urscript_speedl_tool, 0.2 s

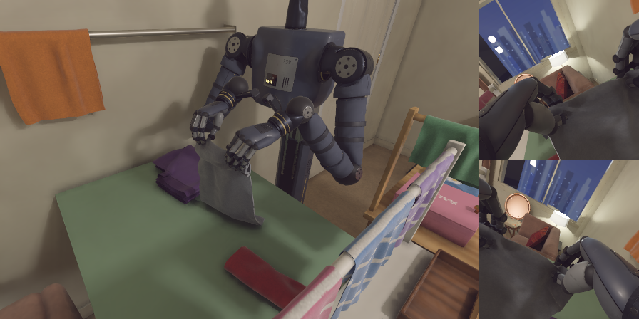R -93 357 679, -16 88 -45, -69 -43 -58, 3, tips 16 43 122, 21 60 125, 4 61 125, -13 57 122, -28 59 110. L -4 357 572, -47 88 -8, 69 42 58, 7, tips 17 -40 123, 21 -62 126, 4 -62 125, -13 -57 122, -28 -58 110. Base. Camera 1441, 1 53 85, 100 -3 0

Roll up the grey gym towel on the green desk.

speedl(in_tool([0.026, 0.108, -0.103, -0.40, 0.00, -0.10]), a=5) # right
rq_move(255) # right
set_thumb([0.000, 0.000, 0.000]) # right
set_index([0.000, 0.000, 0.000]) # right
set_middle([0.000, 0.000, 0.000]) # right
set_ring([0.000, 0.000, 0.000]) # right
set_little([0.000, -0.006, 0.000]) # right
speedl(in_tool([0.027, -0.104, -0.102, 0.40, -0.01, 0.10]), a=5) # left
rq_move(255) # left
set_thumb([0.000, 0.000, 0.000]) # left
set_index([0.000, 0.000, 0.000]) # left
set_middle([0.000, 0.000, 0.000]) # left
set_ring([0.000, 0.000, 0.000]) # left
set_little([0.000, 0.000, 0.000]) # left
set_base([0.000, 0.000, 0.00])
